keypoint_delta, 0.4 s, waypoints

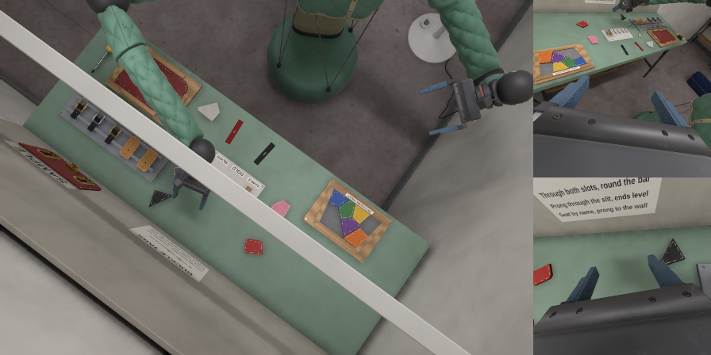R -254 1158 11, -31 67 -68, -91 0 41, 87. L 477 964 264, -83 54 -16, -24 -7 97, 110. Base. Camera 1259, 1 100 8, 100 -1 0

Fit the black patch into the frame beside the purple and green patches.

R401520527520501503512501483 L500500500 B500500500
